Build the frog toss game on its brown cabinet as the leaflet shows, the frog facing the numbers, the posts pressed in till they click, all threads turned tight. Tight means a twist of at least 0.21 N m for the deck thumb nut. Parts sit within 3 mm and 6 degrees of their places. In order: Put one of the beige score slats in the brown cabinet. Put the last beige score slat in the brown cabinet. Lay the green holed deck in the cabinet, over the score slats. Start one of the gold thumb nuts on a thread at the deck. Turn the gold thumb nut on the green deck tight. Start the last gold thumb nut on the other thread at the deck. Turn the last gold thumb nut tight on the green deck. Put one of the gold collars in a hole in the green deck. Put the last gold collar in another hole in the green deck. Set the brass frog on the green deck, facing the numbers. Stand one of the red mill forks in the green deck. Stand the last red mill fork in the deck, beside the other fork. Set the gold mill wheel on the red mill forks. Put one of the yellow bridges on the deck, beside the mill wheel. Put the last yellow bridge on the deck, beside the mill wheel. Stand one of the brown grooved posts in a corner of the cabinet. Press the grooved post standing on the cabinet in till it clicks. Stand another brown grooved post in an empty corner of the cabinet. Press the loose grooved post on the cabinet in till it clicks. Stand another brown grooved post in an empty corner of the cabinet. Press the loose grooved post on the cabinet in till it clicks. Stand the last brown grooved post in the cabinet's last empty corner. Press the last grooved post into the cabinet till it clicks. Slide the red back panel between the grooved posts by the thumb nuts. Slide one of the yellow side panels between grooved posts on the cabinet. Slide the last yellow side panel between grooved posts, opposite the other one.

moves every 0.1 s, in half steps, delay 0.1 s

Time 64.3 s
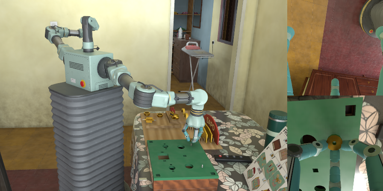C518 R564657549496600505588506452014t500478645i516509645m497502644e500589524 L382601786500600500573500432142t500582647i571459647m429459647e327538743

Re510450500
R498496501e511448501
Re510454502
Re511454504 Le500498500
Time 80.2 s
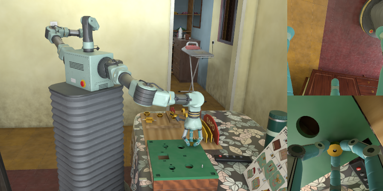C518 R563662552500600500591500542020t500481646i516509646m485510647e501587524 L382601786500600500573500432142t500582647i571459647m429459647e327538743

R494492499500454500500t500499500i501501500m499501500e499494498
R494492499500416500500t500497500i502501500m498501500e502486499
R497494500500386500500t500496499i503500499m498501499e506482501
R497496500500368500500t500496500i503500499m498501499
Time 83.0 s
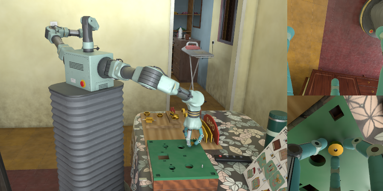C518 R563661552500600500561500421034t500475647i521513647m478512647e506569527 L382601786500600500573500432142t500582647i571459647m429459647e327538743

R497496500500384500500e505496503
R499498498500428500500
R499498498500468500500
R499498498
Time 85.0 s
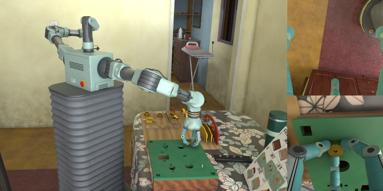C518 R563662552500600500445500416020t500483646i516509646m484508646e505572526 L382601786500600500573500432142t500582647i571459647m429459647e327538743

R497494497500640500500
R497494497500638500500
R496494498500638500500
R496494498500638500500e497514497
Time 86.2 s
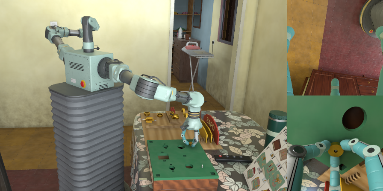C518 R563662552500600500482500598020t500483646i516509646m484509646e502580524 L382601786500600500573500432142t500582647i571459647m429459647e327538743

R496494501500638500500e493520498
R496494501502638499500
R497494500502638499500e494530499
R498494501502632499500
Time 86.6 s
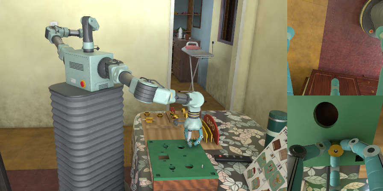C518 R563662552500600500557500582020t500483646i516509646m484509646e501583524 L382601786500600500573500432142t500582647i571459647m429459647e327538743

R498494501500596500500
R498494501500552500500
hold
hold
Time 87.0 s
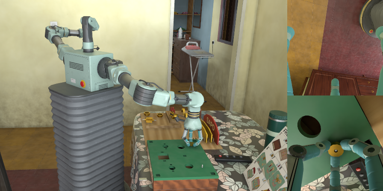C518 R563662552500600500590500543020t500483646i517509646m485509646e501587524 L382601786500600500573500432142t500582647i571459647m429459647e327538743

hold
R498492501502488499500t500515492i479488487m519491489
R498490504502472499500t500505498i492496497m507497497
R498490504502434499500t500499500i501500500m499500500e503490500
R498490504499400498500t500498500i502501500m499501500e506480501
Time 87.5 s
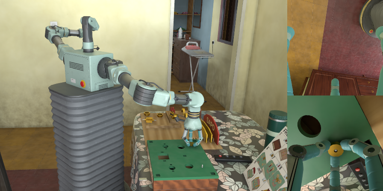C518 R563662552500600500588500548021t500482646i517510646m484509646e500586524 L382601786500600500573500432142t500582647i571459647m429459647e327538743

R498492501499374498500t500498499i503501499m499503499e506476501
R497494500499364498500t500497499i504502500m498503499e510474502
R497498500500362500500
R499498498500362500500m498501500e507476502
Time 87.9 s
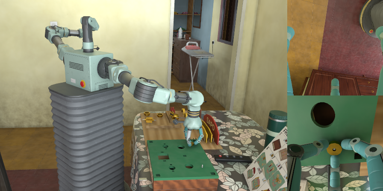C518 R563661553501600500535500594029t500477646i520511646m481511646e501582524 L382601786500600500573500432142t500582647i571459647m429459647e327538743

R499498498500362500500
R499498498499362498500t500499500e508484504
R497498500499362498500m499501501
R497498500499360498500
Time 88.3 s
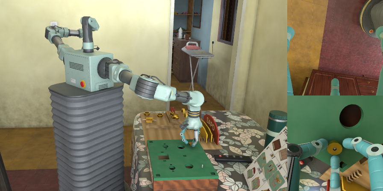C518 R563661553500600501467500594031t500477646i521512647m480512646e502579524 L382601786500600500573500432142t500582647i571459647m429459647e327538743

R497498500500360500500t500499501e508484504
R499498498500360500500m499500500
R499498498500362500500
R499498498499362498500e505484503
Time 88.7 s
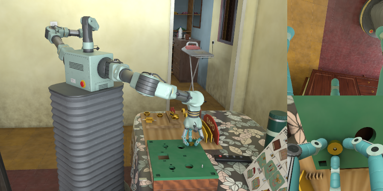C518 R563661553500600501406500533033t500475647i521512647m479512646e504575525 L382601786500600500573500432142t500582647i571459647m429459647e327538743

R499496498499362498500
R497496500499362498500e505488503
R497496500500362500500
R497498500500362500500e505490503
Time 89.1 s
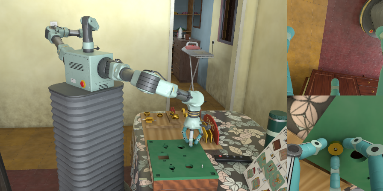C518 R563661552500600500410500457033t500475647i521512647m478512646e505573526 L382601786500600500573500432142t500582647i571459647m429459647e327538743

R499498498500360500500
R500498500499360498500
R499498498499360498500e505492503
R497498500500362500500
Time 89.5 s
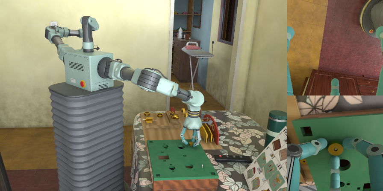C518 R563661552500600500459500409034t500475647i521512647m478512646e505571526 L382601786500600500573500432142t500582647i571459647m429459647e327538743

R499498498500362500500
R499498498500362500500e507490505
R499498498500362500500
R497496500500362500500
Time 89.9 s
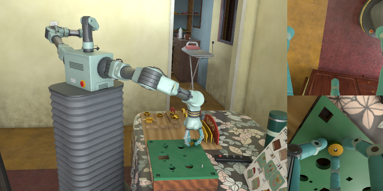C518 R563661552500600500536500407034t500475647i521512647m478512646e506569527 L382601786500600500573500432142t500582647i571459647m429459647e327538743

R497496500500362500500e501494502
R497496500500368500500
R499498498500404500500
hold
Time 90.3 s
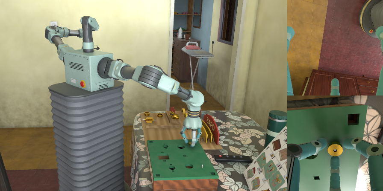C518 R563661553500600500591500459034t500475647i521512647m478512646e507568527 L382601786500600500573500432142t500582647i571459647m429459647e327538743

hold
hold
hold
R499500498499512498500t500505500i496498500m503498500
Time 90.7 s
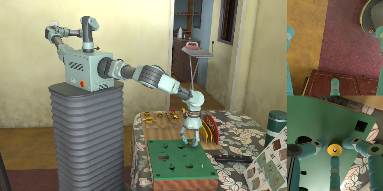C518 R563661552500600500598500481034t500475647i521512647m478512646e507568528 L382601786500600500573500432142t500582647i571459647m429459647e327538743

R497502497499528498500t500506500m509495500
R497502497500564500500t500506500i496498500
R497500497502598499500i496498500m504498500e497510497
R499498498502626499500t500500499i496498500m499501499
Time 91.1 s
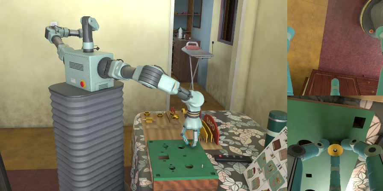C518 R563662552500600500592500461024t500480647i518510647m484510647e507568528 L382601786500600500573500432142t500582647i571459647m429459647e327538743

R500498500502636499500t500509496i490495495m510493495
R499500498500638500500t500516493i483491491m518488490e497514497
R499500498500638500500t500518491i479490487m523485486
R499498498500638500500t500519490i476490485m525484483
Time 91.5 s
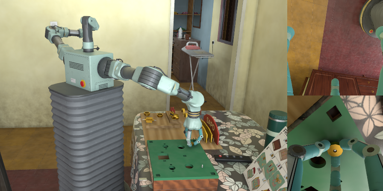C518 R563662552500600500540500408021t500482646i517507646m484510647e506569527 L382601786500600500573500432142t500582647i571459647m429459647e327538743

R499498498502640499500t500521489i474489484m526483482
R497498497502640499500i474490484m526482482e493514495
R496496498502640499500
R496496498500638500500
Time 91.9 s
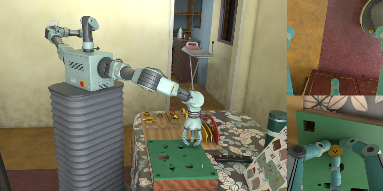C518 R563662552501600500463500407020t500483646i516507646m485510646e506571526 L382601786500600500573500432142t500582647i571459647m429459647e327538743

R497496500500638500500e499514498
R497496500500638500500i473491484m526481482
R497496500500640500500
R497496500502640499500e493516495
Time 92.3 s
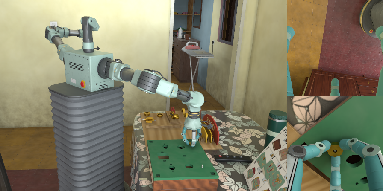C518 R563662552500600500408500461020t500482646i516507646m484510646e505573526 L382601786500600500573500432142t500582647i571459647m429459647e327538743

R497496500502640499500
R497496500502638499500e493520495
R497496500500638500500t500520490i474492484m525482482
R498496501500638500500e496520498 Le501498502
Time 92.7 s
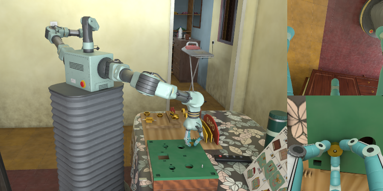C518 R563662552501600500408501538020t500483646i516508646m484510647e504576525 L382601786500600500573500432142t500582647i571459647m429459647e327538743

R498496501500640500500
R498496501502640499500
R498496501502638499500e496518498
R500496500500638500500t500519490i475492485m525483483
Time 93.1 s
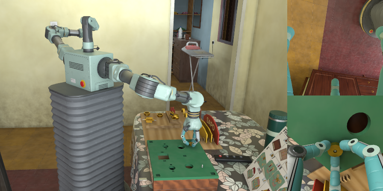C518 R563662552501600500472500596020t500483646i515509646m483509647e502579524 L382601786500600500573500432142t500582647i571459647m429459647e327538743

R500496500500638500500e497524500
R500496500500640500500
R500496500502640499500e494530499
R500496500502638499500
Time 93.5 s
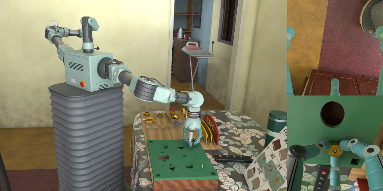C518 R563662552500600500540500592020t500483646i515509646m484509647e502582524 L382601786500600500573500432142t500582647i571459647m429459647e327538743

R502496499502632499500
R502496499500594500500
R500496497500552500500
R500496497
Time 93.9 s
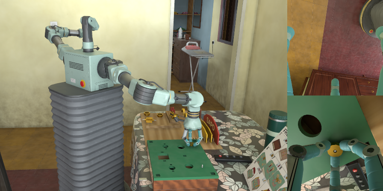C518 R563662552500600500588500547020t500483646i515509646m484509647e501586524 L382601786500600500573500432142t500582647i571459647m429459647e327538743

hold
Rt500518491i475493486
hold
R500496497502494499500t500509496i487496494m513491493
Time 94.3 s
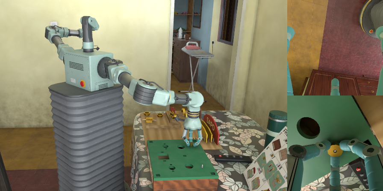C518 R563662552500600500590500543020t500483646i515509646m484509647e501586524 L382601786500600500573500432142t500582647i571459647m429459647e327538743

R500496497502482499500t500501500i500499500m501500500e500504500
R500496497500454500500t500499500i501501500m499501500
R500498497500416500500t500498500i502501500m498501500
R500498497500384500500t500497499i503502499m497502499e507482502
